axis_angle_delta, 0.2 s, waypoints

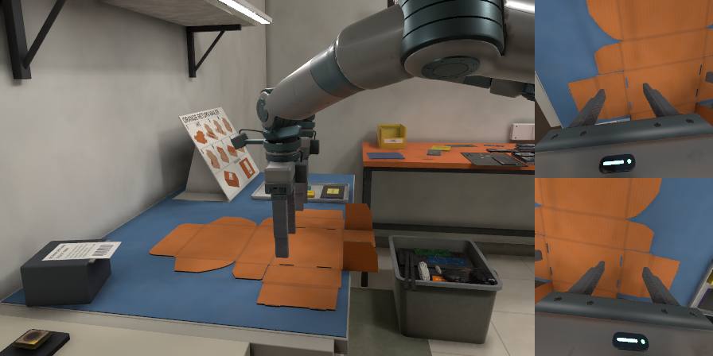R 672 -87 66, -1 10 -99, -1 -99 -10, 89. L 674 167 66, -1 -11 -99, -1 -99 11, 88. Base. Camera 562 947 374, 18 -96 -23, -98 -18 -2

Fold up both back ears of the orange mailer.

right position: 6.7 -1.2 -2.8; rotation: -0.99 -0.16 0.00 3.4; gripper: 9.5
left position: 6.8 1.1 -2.8; rotation: 0.99 -0.10 -0.02 3.3; gripper: 9.5
base: 0.1 0.0 0.0
